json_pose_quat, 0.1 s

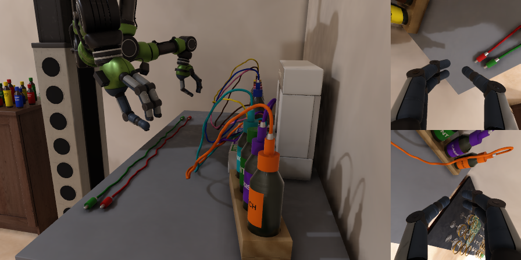R 308 -482 240, 64 -33 -69, 55 -43 72, 23, tips 0 -20 146, 12 19 146, -12 20 147. L 282 425 140, 40 18 -90, -75 -50 -44, 22, tips 0 20 146, 12 -19 147, -12 -19 147. Base. Camera 483 -1061 396, -13 95 -29, 99 13 0
{"right": {"position": [0.308, -0.482, 0.240], "rotation": [0.321, 0.815, 0.425, 0.227], "gripper": 0.023, "thumb": [0.000, -0.020, 0.146], "index": [0.012, 0.019, 0.146], "middle": [-0.012, 0.020, 0.147]}, "left": {"position": [0.282, 0.425, 0.140], "rotation": [0.181, -0.854, 0.469, -0.136], "gripper": 0.022, "thumb": [0.000, 0.020, 0.146], "index": [0.012, -0.019, 0.147], "middle": [-0.012, -0.019, 0.147]}, "base": [0.000, 0.000, 0.000]}

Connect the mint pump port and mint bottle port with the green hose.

{"right": {"position": [0.263, -0.510, 0.189], "rotation": [0.314, 0.812, 0.467, 0.154], "middle": [-0.012, 0.019, 0.147]}, "left": {"position": [0.269, 0.419, 0.120], "rotation": [0.160, -0.822, 0.538, -0.098]}}
